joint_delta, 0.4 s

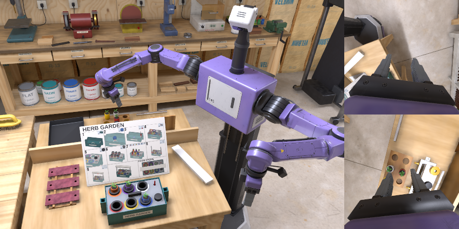R joints 126 93 43 87 -52 -119 36, 344 -593 175, -31 2 -95, 2 100 1, 48. L joints 141 81 47 114 -43 -115 10, 430 385 313, 0 0 -100, 85 53 0, 54. Torso joints 841. Base. Camera 1116 675 1152, -57 -58 -59, -74 68 4

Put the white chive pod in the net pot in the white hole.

R438443426374473637321500 L500501500500500499500500 B500500500
